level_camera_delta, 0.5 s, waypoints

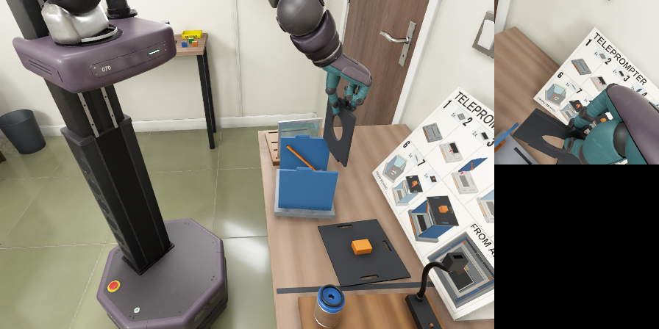R 194 326 586, 0 100 1, 99 0 14, 0, tips 15 36 124, 22 51 126, 8 52 124, -10 41 59, -20 38 54. Base. Camera 592, -2 63 78, 100 4 0

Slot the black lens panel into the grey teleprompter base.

R501581497503531500500t504533484i496483492m497489493r500500500l501500500 B500500500
